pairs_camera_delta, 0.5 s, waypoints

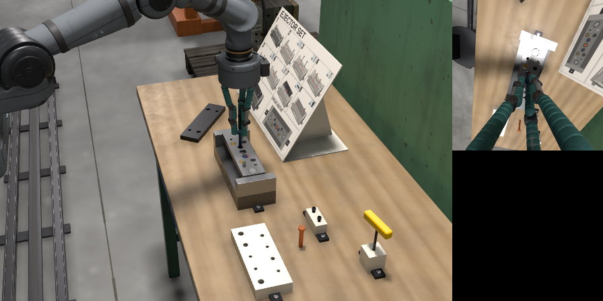R 35 -54 1551, 2 83 56, 26 -54 80, 13. Base. Camera 966, -2 -83 -56

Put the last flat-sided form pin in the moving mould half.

position x=+1 y=+33 z=+21 rotation rx=+0.1 ry=+0.0 rz=+0.0 grip=-3 | base forward=+0 left=+0 turn_left=+0.0
